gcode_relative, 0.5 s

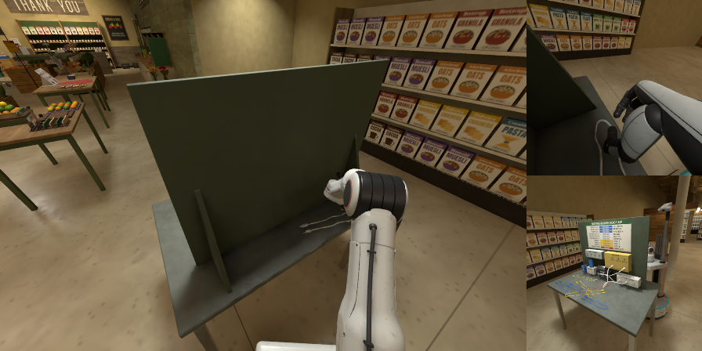R 742 -280 832, 41 -10 -91, -24 -97 0, 11, tips 25 44 154, 25 90 156, 9 62 105, -14 57 93, -30 55 84. Base. Camera 30 159 1584, 80 3 -59, 4 -100 0

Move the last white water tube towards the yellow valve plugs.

G91 G1 X19.2 Y-25.5 Z-23.5 A0.0 B0.0 C0.0 S19.7
M100 (thumb) -0.4 -6.2 0.2
M100 (index) -1.2 6.1 0.6
